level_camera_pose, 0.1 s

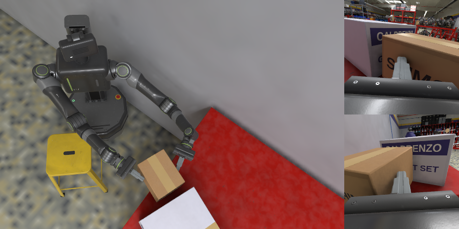R 43 1382 229, 83 1 -55, -55 0 -83, 0. L 225 1379 283, -37 2 -93, -93 -1 37, 0. Camera 2407, 13 91 39, 99 -14 0
R511845307583501445445500417000 L556845321463502407407499537000

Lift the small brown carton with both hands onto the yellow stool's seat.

R511844309585500447447500415000 L553843320461501408408499539000
